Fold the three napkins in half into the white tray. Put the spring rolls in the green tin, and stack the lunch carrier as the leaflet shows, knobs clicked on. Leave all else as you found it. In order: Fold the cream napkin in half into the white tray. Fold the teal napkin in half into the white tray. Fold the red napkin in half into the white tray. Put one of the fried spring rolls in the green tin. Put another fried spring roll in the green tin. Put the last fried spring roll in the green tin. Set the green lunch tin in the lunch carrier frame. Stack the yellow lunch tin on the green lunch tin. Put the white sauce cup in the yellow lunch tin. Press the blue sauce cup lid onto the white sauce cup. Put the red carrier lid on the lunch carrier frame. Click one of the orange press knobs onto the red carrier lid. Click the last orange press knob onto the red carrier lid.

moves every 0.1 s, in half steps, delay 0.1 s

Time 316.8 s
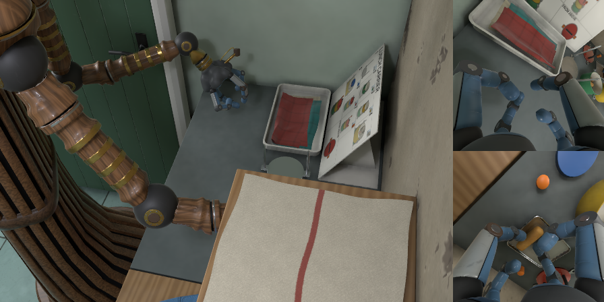C548 R545830430501600503512497599027t500481671i534500632m500527679r466500632e440748427 L494813582562574473564433463026t500519671i534500632m500473679r466500632e349772581

R498504502t500499502 Lt500501501
Rt500499501 Lt500500499
Lt500501500
Lt500500499
Rt500500499 Lt500499499
Rt500502501m500498500
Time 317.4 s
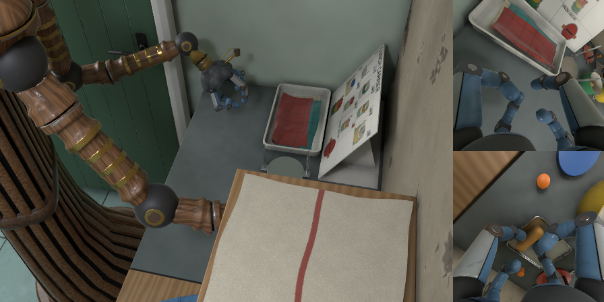C548 R545831430501600503512497599027t500480672i534500632m500527679r466500632e440748427 L494813582562574473564433463027t500520672i534500632m500473679r466500632e349772580

Lt500500501
Rm500498500 Lt500501502
Rt500502501m500498500 Lt500501501
Rt500502501m500498500
Rt500502501m500498500 Lt500501500
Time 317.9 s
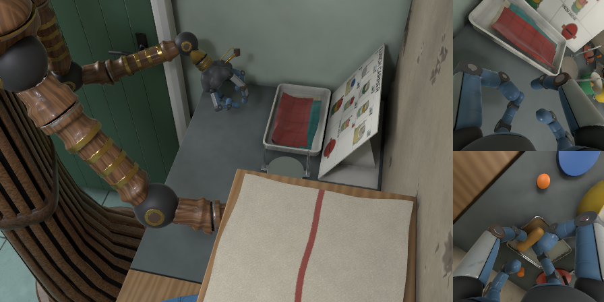C548 R545831430501600503512497599023t500483674i534500632m500525679r466500632e440748427 L494813582562574473564433463027t500520672i534500632m500473679r466500632e349772581

Rt500502501m500498500 Lt500500499
Rt500502501m500498500
Rt500502501 Lt500499499
Rt500502501m500498500
Rt500502501 Lt500501501
Rt500502501 Lt500500501
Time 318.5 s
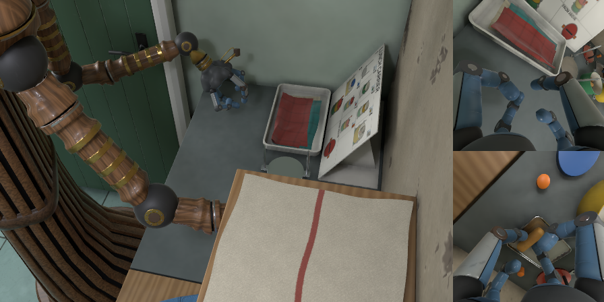C548 R545831430501600503512497599020t500484676i534500632m500524680r466500632e440748427 L494813582562574473564433463027t500520671i534500632m500473679r466500632e349772580

Rt500502501 Lt500499499
R496498501t500502501 Lt500500499
R496488501 Lt500500499
R498478502 Lt500499499
R498470502 Lt500499500
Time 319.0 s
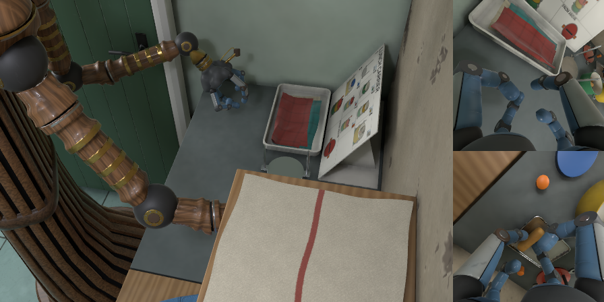C548 R545830430501600503512497599019t500485679i534500632m500524680r466500632e440748427 L494813582561574473564433463027t500520671i534500632m500473679r466500632e349772580

R496464503 Lt500500501
R495460505500496502500 Lt500501502
R491456509500490502500 Lt500501501
R484454518502482500500 Lt500500499
R478456529504476499500 Lt500501500
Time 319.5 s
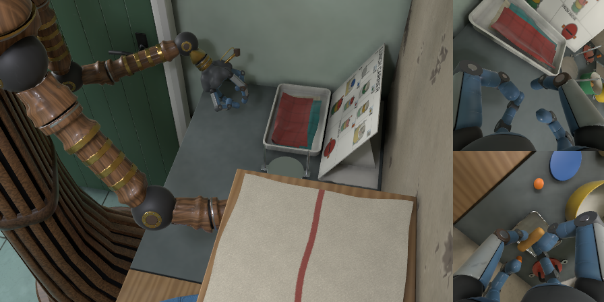C548 R544820431500600503506497600019t500485679i534500632m500524680r466500632e439748426 L494813582562574473564433463027t500520672i534500632m500473679r466500632e349772581

R474464536504470501500t500507497 Lt500500499
R473478538502468502500 Lt500499499
R475490538502468502500t500507496 Lt500499499
R477494537504468501500t500507496 Lt500500501
R477494537504468503500t500507496 Lt500501502
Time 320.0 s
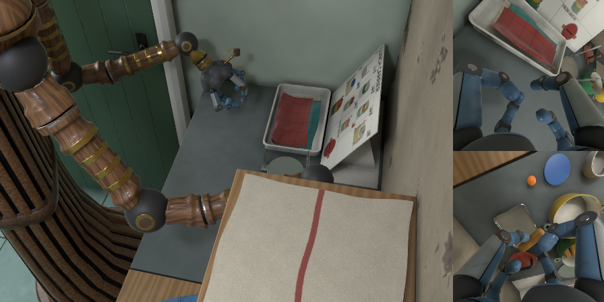C548 R537813441499600506478494597017t500490677i534500632m500526681r466500632e435751426 L494813582562574473564433463026t500519671i534500632m500473679r466500632e349772580

R475496540504468503500t500507496
R475496542506466503500 Lt500500499
R475498542506466503500e502498498 Lt500501500
R477496541504466503500 Lt500500499
R476496544504464503500 Lt500499499
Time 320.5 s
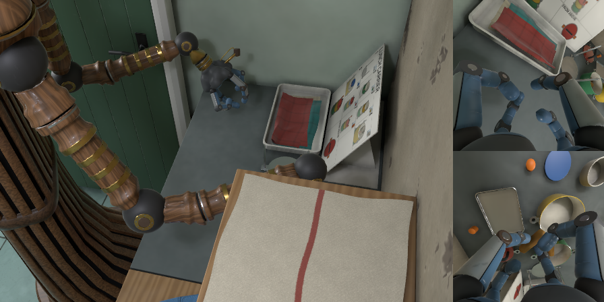C548 R531813452494599509448489585015t500493675i534500632m500528682r466500632e433753427 L494813582562574473564433463027t500520672i534500632m500473679r466500632e349772580

R476496544505464505500 Lt500499499
R476498544505466505500 Lt500500501
R476498544505466505500 Lt500501502
R476498544505466505500 Lt500501501
R477496543505466505500 Lt500500499
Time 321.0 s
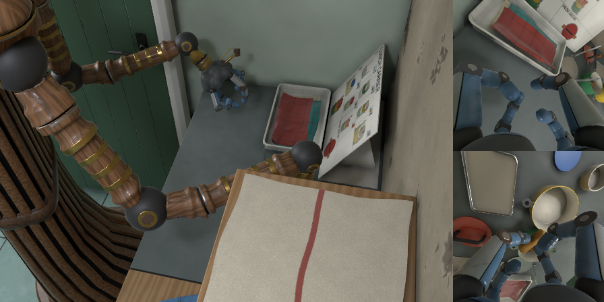C548 R525813464486599510423483562015t500493675i534500632m500528682r466500632e434753428 L494813582562574473564433463027t500520672i534500632m500473679r466500632e349772580

R477496541505468505500 Lt500501500
R477496539505470505500 Lt500500499
R475498540503470506500 Lt500499499
R475498540503470506500
R477502537505470505500 Lt500500501
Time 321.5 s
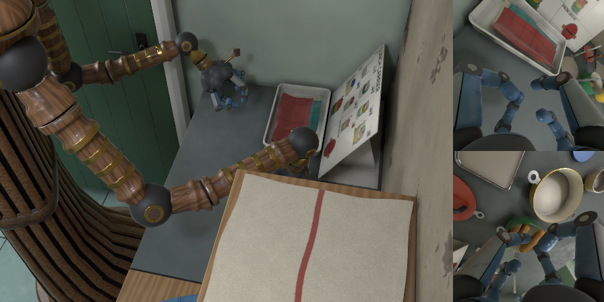C548 R518812475479597507409477536015t500493675i534500632m500528682r466500632e436752430 L494813582562574473564433463027t500519671i534500632m500473679r466500632e349772580

R475510538503472508500 Lt500501502
R473518538501472508500 Lt500501501
R480524529501478506500 Lt500500499
R486526520503486504500 Lt500501500
R491528509 Lt500500499
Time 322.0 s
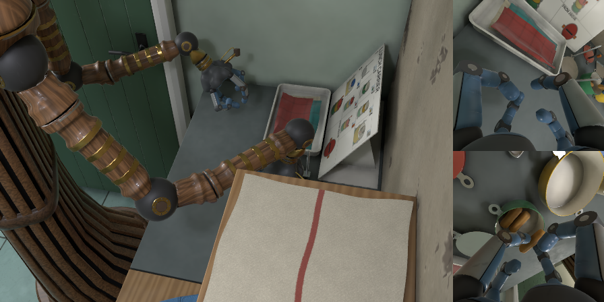C548 R513817484471596503405471512015t500493675i534500632m500528682r466500632e440751434 L494813582562574473564433463027t500520672i534500632m500473679r466500632e349772580

R496530503 Lt500499499
R498528500
R498522500 Lt500500501
R498512500 Lt500501502
Rt500505498 Lt500501501
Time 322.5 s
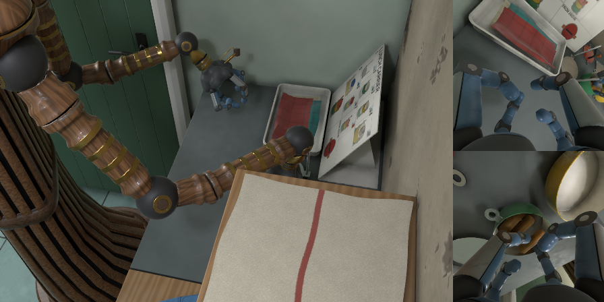C548 R512825485471596504405470511015t500493675i534500632m500527681r466500632e440751436 L494813582562574473564433463027t500520672i534500632m500473679r466500632e349772580

Rt500506497 Lt500500499
Rt500507496 Lt500500499
Rt500496501m500499500
Rt500496501m500499500 Lt500499499
Rt500496501
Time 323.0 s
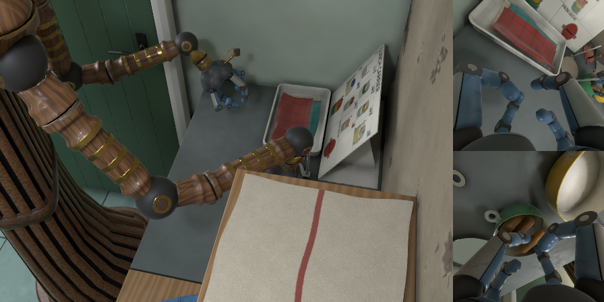C548 R512825485471596504405471511017t500491676i534500632m500527681r466500632e439751436 L494813582562574473564433463027t500520671i534500632m500473679r466500632e349772581

Rt500496501m500501500 Lt500500501
Rt500496501m500501500 Lt500501502
Rt500496501 Lt500501501
Rt500496501 Lt500500499
Rt500496501 Lt500500499
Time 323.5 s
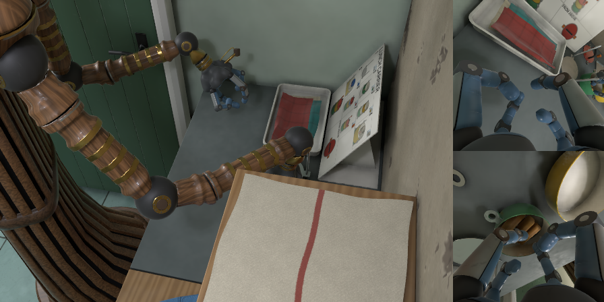C548 R512825485471596504405471511023t500485678i534500632m500527681r466500632e439751436 L494813582562574473564433463027t500520672i534500632m500473679r466500632e349772581

Rt500496501
Rt500496500 Lt500499499
Rt500496500 Lt500499500
Rt500496501 Lt500500501
Rt500496500 Lt500501502
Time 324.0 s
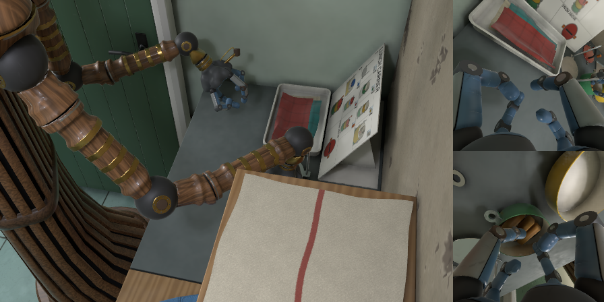C548 R512825485471596504405471511029t500479679i534500632m500527681r466500632e439751436 L494813582562574473564433463026t500519671i534500632m500473679r466500632e349772581

Lt500501501
Rt500496500 Lt500500499
R498500500t500496500 Lt500501500
Lt500500499
R498500500t500497500 Lt500499499
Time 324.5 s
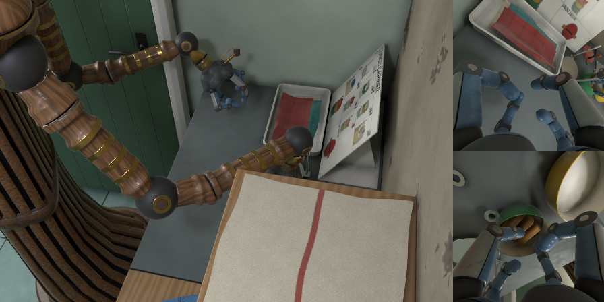C548 R512825485471596504405471511033t500475678i534500632m500527681r466500632e439751436 L494813582562574473564433463027t500520672i534500632m500473679r466500632e349772580

Rt500499499
Rt500502499 Lt500500501
Rt500505498 Lt500501502
R498494500t500505498 Lt500501501
R500484500t500502499
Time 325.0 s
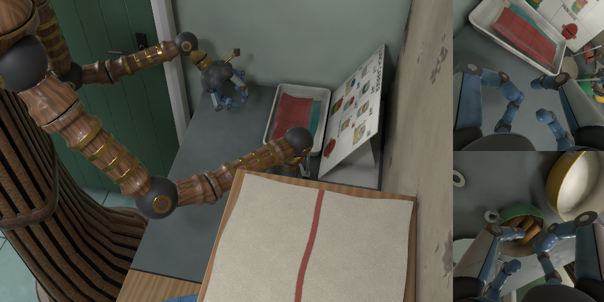C548 R512825485471596504405471511030t500477676i534500632m500527681r466500632e439751436 L494813582562574473564433463027t500520673i534500632m500473679r466500632e349772580

R504474499 Lt500501500
R504470499t500501500 Lt500500499
R504470499
R504472499498502498500 Lt500499499
R504476499497510494500
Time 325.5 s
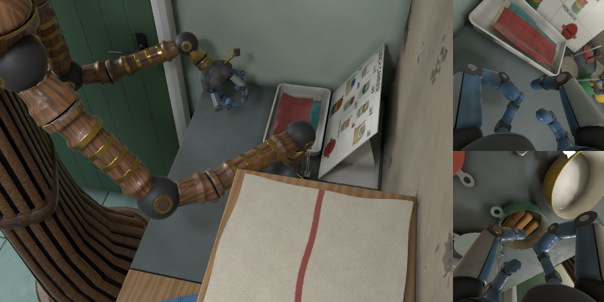C548 R514818484471596503405471511029t500479675i534500632m500528681r466500632e440750435 L494813582562574473564433463027t500520671i534500632m500473679r466500632e349772581

R502480500498518488500 Lt500501501
R500482502498524484500 Lt500500501
R498486502496530484500 Lt500499499
R498490500496530486500e474516499 Lt500500499
R498494500496528488500 Lt500500499
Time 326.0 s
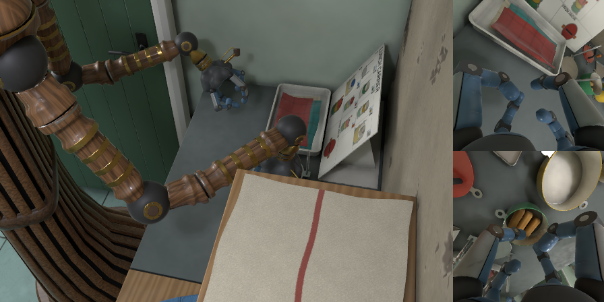C548 R515814485484599506407483532029t500479675i534500632m500528681r466500632e434754434 L494813582562574473564433463026t500519671i534500632m500473679r466500632e349772581

R500494500495528491500 Lt500499499
R498496500495528491500 Lt500499500
R498496500495528491500 Lt500500501
R496496501495528493500 Lt500501502
R498496500495528495500 Lt500501501
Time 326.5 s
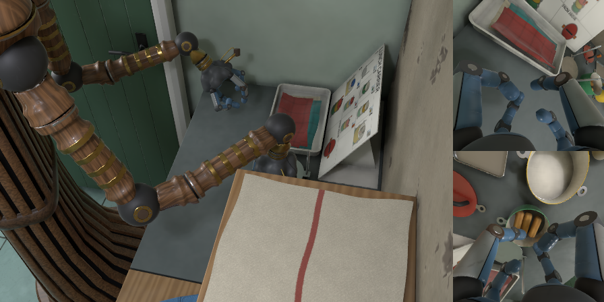C548 R516813484495600504418493557029t500479675i534500632m500528681r466500632e427758436 L494813582562574473564433463026t500519671i534500632m500473679r466500632e349772580

R498498500495526495500 Lt500500499
R498498502495524495500 Lt500501500
R498498502497524496500 Lt500500499
R498498500498522498500 Lt500499499
R498498500498518498500 Lt500499499
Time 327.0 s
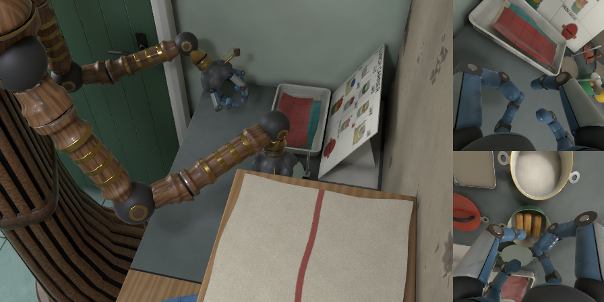C548 R516813484499600502434498575029t500479675i534500632m500528681r466500632e424761439 L494813582562574473564433463027t500520671i534500632m500473679r466500632e349772580

R498498500498516498500 Lt500500501
R498498500498512500500 Lt500501502
R496498501498508500500
Lt500500499
R498498500 Lt500501500
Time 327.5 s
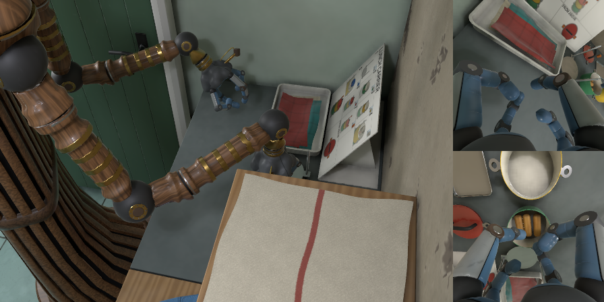C548 R516813484500600500444500583029t500479675i534500632m500528681r466500632e423761441 L494813582562574473564433463027t500520672i534500632m500473679r466500632e349772580

Lt500500499
Lt500499499
Rt500496502i501500505m500504501r499500505 Lt500499499
Rt500475509i511500525m500524505r488500525 Lt500500501
Rt500443510i540500544m500545506r460500543 Lt500501502
Rt500436505i560500540m500563500r441500539 Lt500501501
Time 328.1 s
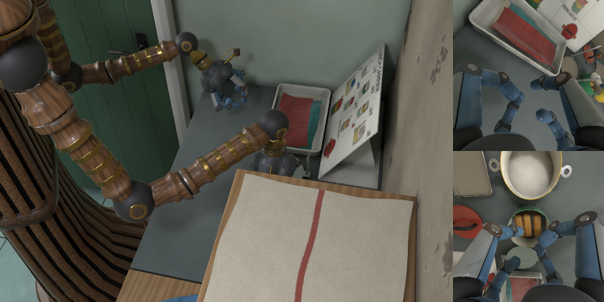C548 R516813484500600500444500583057t500464682i540500649m500541685r460500650e423761441 L494813582562574473564433463027t500520672i534500632m500473679r466500632e349772580

Rt500442496i557500521m500558494r443500521 Lt500500499
Rt500466494m500539492r466500504 Lt500501500
Rt500481495i514500499m500520494r486500499 Lt500500499
Rt500494497i509500498r491500498 Lt500499499
Rt500496498
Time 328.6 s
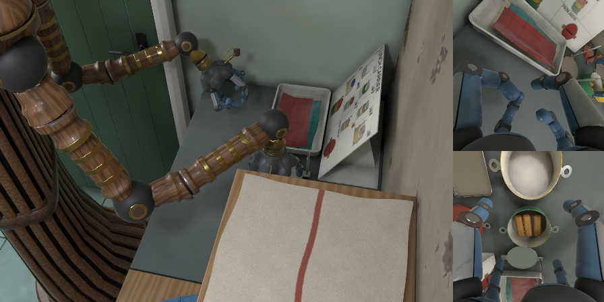C548 R516813484500600500444500583195t500392680i604500680m500608680r396500680e423761441 L494813582562574473564433463027t500520672i534500632m500473679r466500632e349772580

Rr496500499 Lt500500501
Rt500499500 Lt500501502
Lt500501501
R498500500t500509500i494500500m500495499r506500500 Lt500500499
R498504500t500513500i489500500m500489499r512500500 Lt500501500
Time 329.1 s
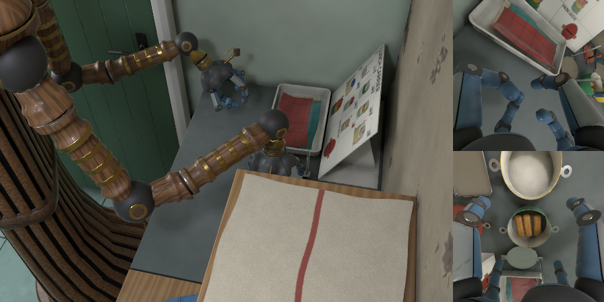C548 R516813484500600500444500583195t500391679i609500679m500609679r391500679e423761441 L494813582562574473564433463027t500520672i534500632m500473679r466500632e349772580

R498510500i488500500m500489500r512500500 Lt500500499
R496514501t500508500i489500500m500489500r512500500 Lt500499499
R496518501t500505500i489500500m500488500r512500500
R498520500t500505500i489500500m500489500r512500500 Lt500500501
R498522500500498500500t500505500i489500500m500489500r512500500 Lt500501502
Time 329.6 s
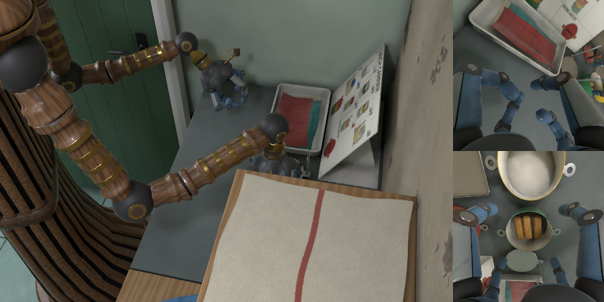C548 R516817484500600500444500583164t500407679i590500679m500590679r411500679e422762441 L494813582562574473564433463026t500519671i534500632m500473679r466500632e349772580

R496522501t500507500i488500500m500488500r512500500 Lt500501501
R496522501t500508500i488500500m500489500r511500500 Lt500500499
R498522500t500509500i495500500m500495500r505500500 Lt500500499
R498522500t500509500i495500500m500495500r504500500
R498518500500498498500t500509500m500496500 Lt500499499
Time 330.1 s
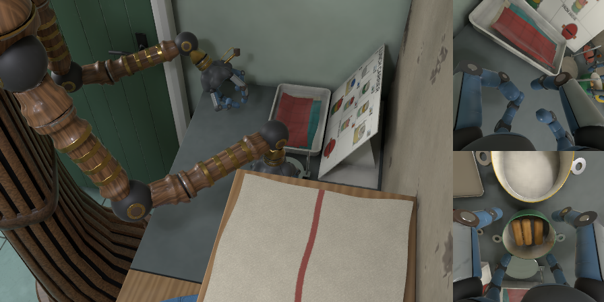C548 R516824484499600500443500582139t500418679i576500679m500577679r425500679e421762442 L494813582562574473564433463027t500520671i534500632m500473679r466500632e349772580

R498514500t500499500i496500500r504500500
R498510498t500504500i486500499m500487499r513500499 Lt500500501
R498506500t500502500i500499500m500499500r500501500 Lt500501502
R498502500t500504500i503500500r497500500 Lt500501501
Rt500502499i506500500m500506500 Lt500500499
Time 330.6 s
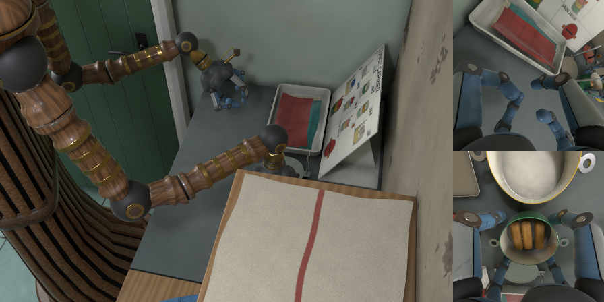C548 R516827484500600500442500582124t500425679i569500679m500569679r432500679e420763442 L494813582562574473564433463027t500520672i534500632m500473679r466500632e349772580

Rt500502500m500503500 Lt500500499
Rt500501500i501500500
Rt500505500i494500500m500494500r506500500 Lt500499499
Rt500510500i488500500m500488500r512500500 Lt500499500
Rt500512500i488500500m500488500r512500500 Lt500500501
Rt500502500i499500500m500499500r501500500 Lt500501502
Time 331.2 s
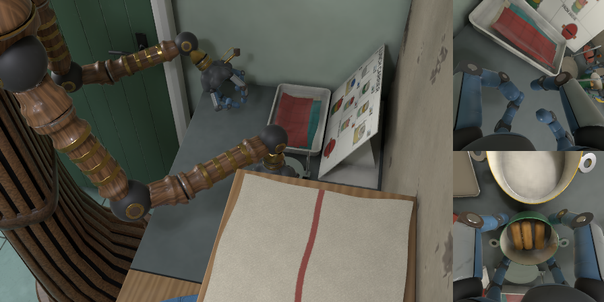C548 R516827484500600500442500582113t500434679i567500679m500567679r434500679e420763442 L494813582562574473564433463026t500519671i534500632m500473679r466500632e349772580

Rt500503499i492500499m500492499r507500499 Lt500501501
Rt500511497i481500496m500481496r518500496 Lt500500499
Rt500518496i471500493m500471493r528500493 Lt500501500
Lt500500499
Rm501473494r526501494 Lt500499499
hold
Lt500500501
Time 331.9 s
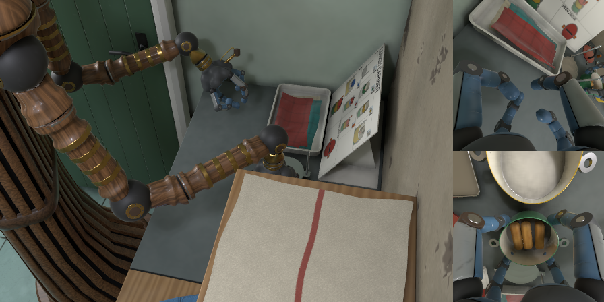C548 R516827484500600500442500582110t500435678i566499678m499565678r436500678e420763442 L494813582562574473564433463026t500519671i534500632m500473679r466500632e349772580

Ri472501494 Lt500501502
Lt500501501
hold
Lt500501500
R498496500 Lt500500499
R498494500
Lt500499499
hold
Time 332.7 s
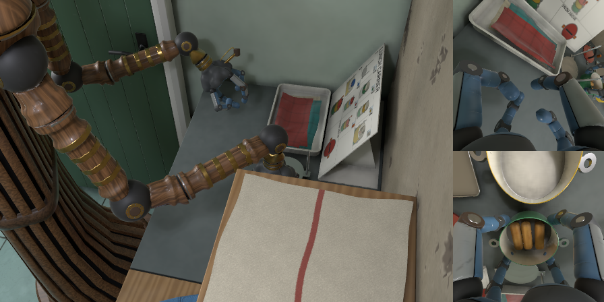C548 R516827484500600500442500582110t500435678i566500678m500565678r436500678e420763442 L494813582562574473564433463027t500520672i534500632m500473679r466500632e349772580

Lt500501501
R498496500 Lt500500501
R498488500 Lt500499499
R498476500 Lt500500499
R498464500 Lt500500499
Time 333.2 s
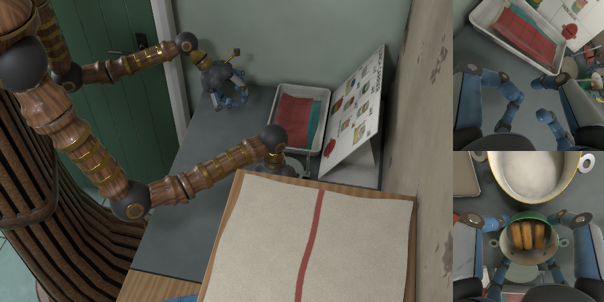C548 R516826484500600500442500582110t500435678i566500678m500565678r436500678e420763442 L494813582562574473564433463027t500520672i534500632m500473679r466500632e349772580

R496456501 Lt500499499
R498448502 Lt500499500
R501444506 Lt500500501
R506438515 Lt500501502
R512434527500502502500e547476492 Lt500501501
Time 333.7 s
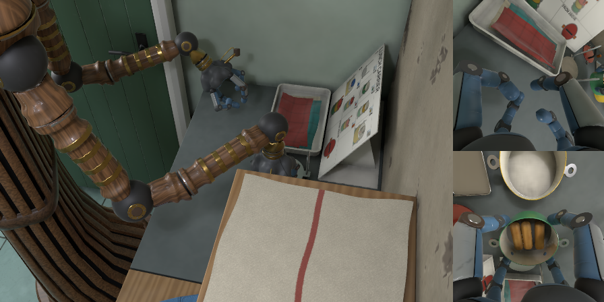C548 R516814485501600500442501582110t500435678i566500678m500565678r436500678e423762441 L494813582562574473564433463026t500519671i534500632m500473679r466500632e349772580

R515440534500504500500e552474497 Lt500500499
R518454542500504500500 Lt500501500
R519470552500506500500 Lt500500499
R522482558500506500500 Lt500499499
R520490562502506500500 Lt500499499
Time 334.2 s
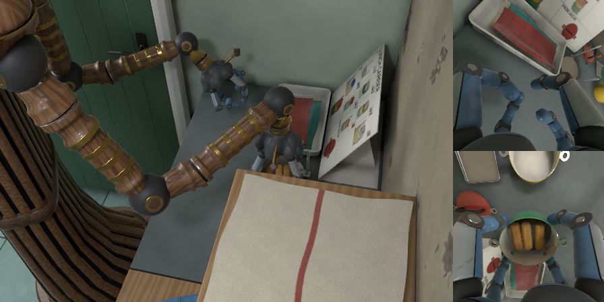C548 R521801495500600499446501584110t500435678i566500678m500565678r436500678e435756442 L494813582562574473564433463027t500520672i534500632m500473679r466500632e349772580

R521492564502508500500 Lt500500501
R518492562 Lt500501502
R516496556
R512500547 Lt500500499
R509504539i472502494m502473494 Lt500501500
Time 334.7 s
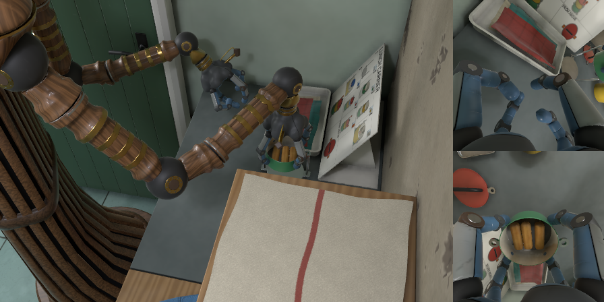C548 R527800512499600499450500586110t500436678i566500678m500565678r436500678e446750450 L494813582562574473564433463027t500520672i534500632m500473679r466500632e349772580

R506506531 Lt500500499
R503506524 Lt500499499
Lt500499499
R498498502 Lt500500501
Lt500501502
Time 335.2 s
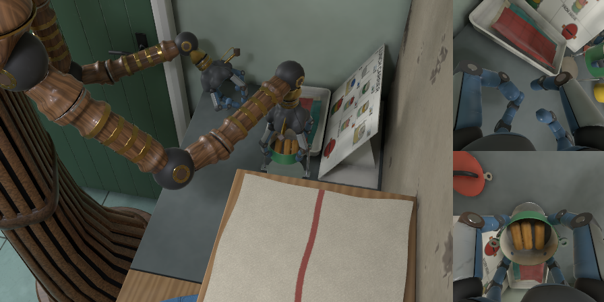C548 R529802519500600500449500586110t500436678i566500678m500565678r436500678e449747455 L494813582562574473564433463026t500519671i534500632m500473679r466500632e349772581

Lt500501501
R498496500500502500500 Lt500500499
Lt500501500
R498500500 Lt500500499
R500506498 Lt500499499
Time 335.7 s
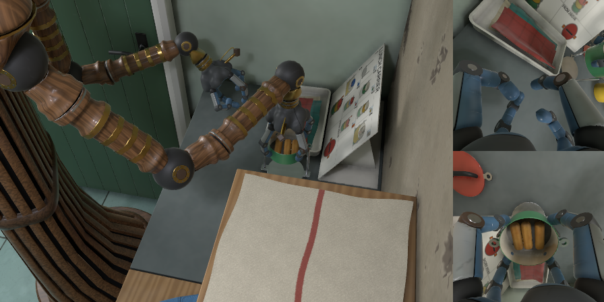C548 R529802520500600500450500587110t500436678i566500678m500565678r436500678e449747455 L494813582562574473564433463027t500520672i534500632m500473679r466500632e349772581

R499512496
R498514498 Lt500500501
R496514499 Lt500501502
R498514500 Lt500501501
R498514500 Lt500500499
